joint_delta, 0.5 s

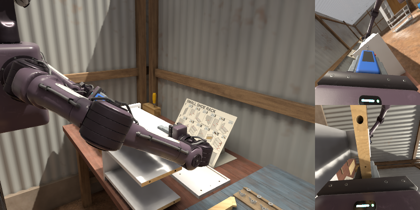R joints 64 70 -96 77 15 84 -18, 490 -273 338, -2 100 0, 0 0 100, 16. L joints 89 74 -131 96 29 67 -149, 445 200 344, 2 -100 -1, -71 0 -71, 42. Torso joints 812. Base. Camera 8 -940 711, 54 78 -31, 82 -57 1

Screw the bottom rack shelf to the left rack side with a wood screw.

R504501497504498500503485 L503492496515494480490490 B500500500
